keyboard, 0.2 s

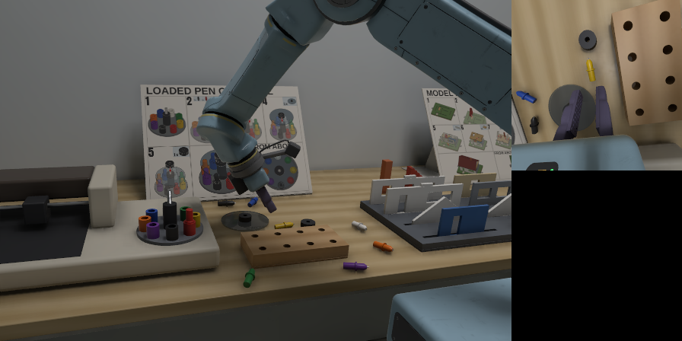R 38 296 750, 48 87 13, 27 -1 -96, 21. Camera 358, 1 29 96, 100 -4 0

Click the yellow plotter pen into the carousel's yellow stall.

> a4 f4 s1 i3 l10
